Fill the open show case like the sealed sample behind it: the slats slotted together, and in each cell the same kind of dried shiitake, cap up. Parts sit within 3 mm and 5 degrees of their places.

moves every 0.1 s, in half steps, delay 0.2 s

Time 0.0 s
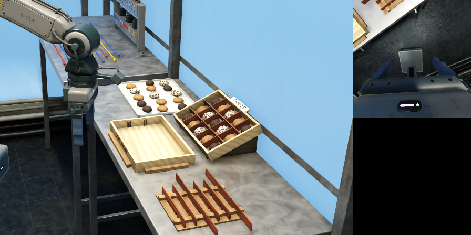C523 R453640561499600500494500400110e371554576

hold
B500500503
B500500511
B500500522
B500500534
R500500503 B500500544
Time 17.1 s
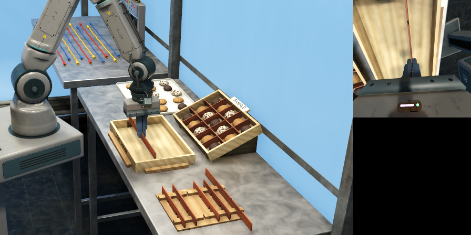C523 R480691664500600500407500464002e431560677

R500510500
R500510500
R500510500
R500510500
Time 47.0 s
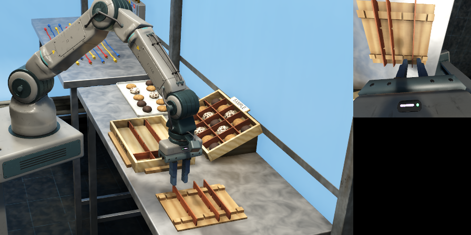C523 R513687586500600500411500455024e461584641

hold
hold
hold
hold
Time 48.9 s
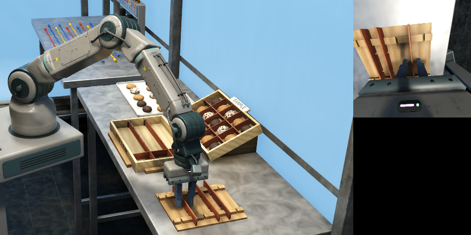C523 R517698575500600500407500464024e467596633

hold
hold
hold
hold
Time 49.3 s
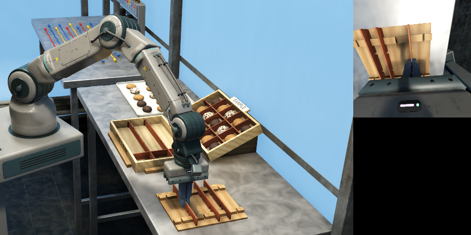C523 R517697575500600500407500464002e467595633

hold
R500486500
R500468500
R499450501
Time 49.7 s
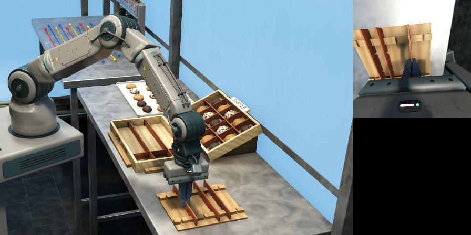C523 R517697575500600500407500464002e467595633

R496444504
R489448528500498500500
R482458551500494500500
R482474553500482500500
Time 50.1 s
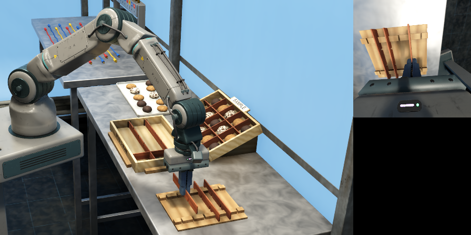C523 R516687576500600500407500464002e464591635

R485492543500470500500
R483504546501464501500
R479504559501464501500
R475502567500464500500
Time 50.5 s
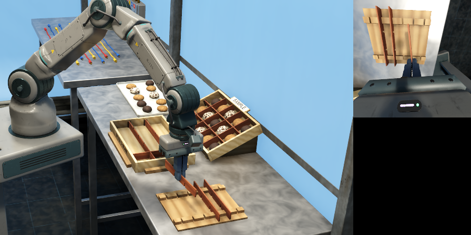C523 R513683586500600500414500450002e459583641

R477504568500462500500
R477504565500462500500
R478502566500464500500
R475502567500464500500
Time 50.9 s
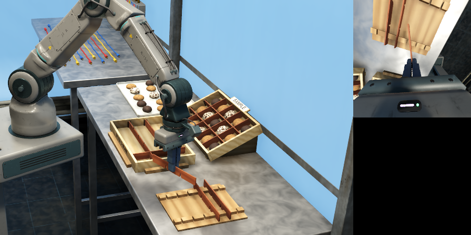C523 R508684600500600500430500428002e453576647

R475504567500464500500
R477504565499464501500
R477504565500464503500
R475504567501462501500
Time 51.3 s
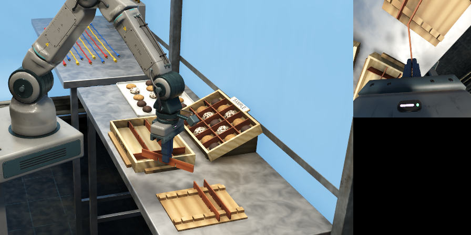C523 R502684613501600500452500412002e447570652

R475502567500462500500
R475502567500464500500
R477504568500464500500
R478504566501464501500
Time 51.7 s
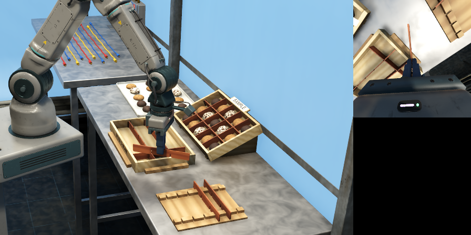C523 R497685627500600500477500403002e442566656

R477504565501464501500
R477502565500464500500
R475502567500462500500
R475504567500462500500
